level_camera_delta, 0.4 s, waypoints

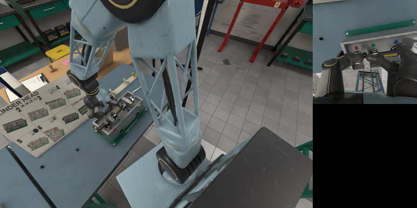R -291 625 413, 0 100 0, 73 0 68, 5, tips 0 -15 158, 30 94 176, 0 14 161, -30 95 176. Base. Camera 780, 0 79 61, 100 0 0

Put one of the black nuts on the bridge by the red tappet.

R498500499500582500495t500505496i500500500m500487493r500500500 B500500500
